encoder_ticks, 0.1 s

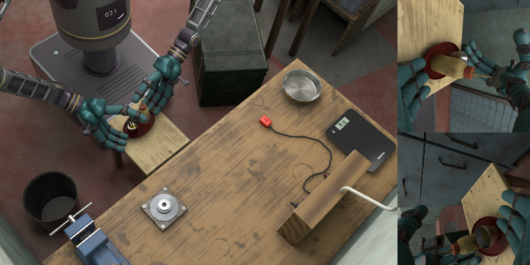R joints 63 76 9 115 107 48 -49, 551 -232 546, 75 50 -44, -23 -43 -87, 167, tips 0 -99 232, 37 96 235, 0 96 235, -37 96 234. L joints 56 92 28 109 33 9 13, 473 -90 533, 15 -88 -46, 7 -45 89, 166, tips 0 99 232, 37 -96 234, 0 -96 235, -37 -96 234. Torso joints 20. Camera 1295 -738 2173, -29 39 -87, 69 72 9
2762,2911,2146,3356,3265,2600,1487,167,0,-99,232,37,96,235,0,96,235,-37,96,234,2689,3098,2369,3283,2423,2153,2201,166,0,99,232,37,-96,234,0,-96,235,-37,-96,234,20

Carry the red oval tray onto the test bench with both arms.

2768,2921,2150,3351,3243,2602,1526,166,0,-100,232,37,95,235,0,95,235,-37,79,236,2681,3107,2360,3259,2418,2203,2202,152,0,99,232,37,-87,236,0,-91,236,-37,-97,234,20
